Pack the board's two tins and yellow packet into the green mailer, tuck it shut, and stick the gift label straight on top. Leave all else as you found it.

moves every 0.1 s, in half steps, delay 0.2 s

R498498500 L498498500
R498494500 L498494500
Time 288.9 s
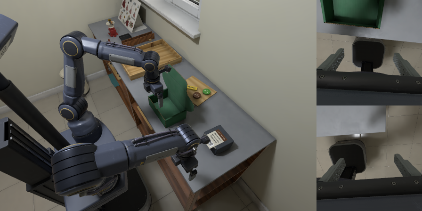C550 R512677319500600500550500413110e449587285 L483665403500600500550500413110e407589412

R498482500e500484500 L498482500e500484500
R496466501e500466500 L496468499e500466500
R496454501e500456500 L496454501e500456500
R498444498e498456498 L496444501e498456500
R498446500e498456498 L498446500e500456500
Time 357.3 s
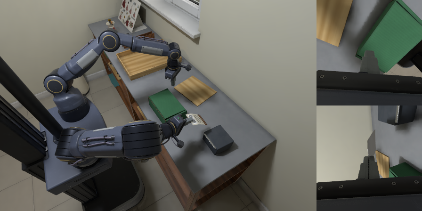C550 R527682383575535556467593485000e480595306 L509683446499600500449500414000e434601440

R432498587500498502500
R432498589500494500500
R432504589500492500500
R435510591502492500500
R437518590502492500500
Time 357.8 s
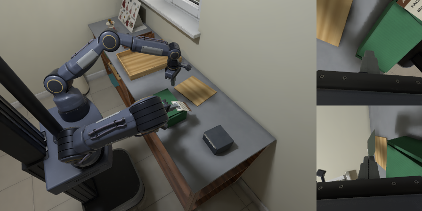C550 R509682406573537557467593483000e484597328 L509683446500600500449500414000e434601440

R441522583502492500500 L498500500
R450520569500494502500
R466514547500496502500
R481506523
hold
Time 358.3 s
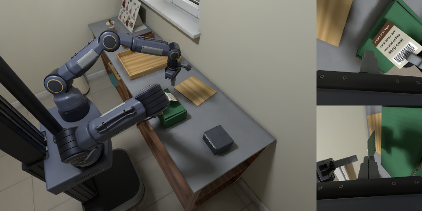C550 R495687427569537562467593482000e485606349 L509683447500600500449500414000e434601440

hold
hold
hold
hold
R500498498
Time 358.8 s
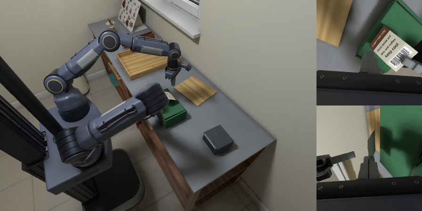C550 R494688429569536563467593482000e485608352 L509683447500600500449500414000e434601440

hold
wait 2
R495516497 L497514488
R492532494 L495530477
R490540490 L494548464
R487540489500502498500 L495558458
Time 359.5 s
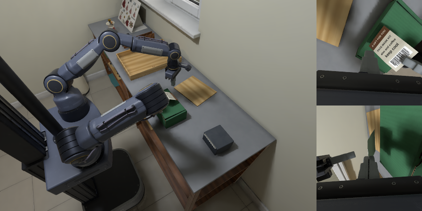C550 R493689429569536563467593482000e485609352 L509684446500600500449500414000e434601440

R483542489 L493562463
R484538491 L492556473
R486534493 L491550486
R488524494 L492542492
R493514495 L493532497
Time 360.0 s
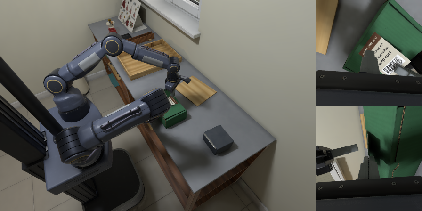C550 R490700427570536562468593482000e487619357 L507699437499600500449500414000e437605437

L496524499
R498500498 L498520498
R498500498498500500513 L498516498
L498516498
hold
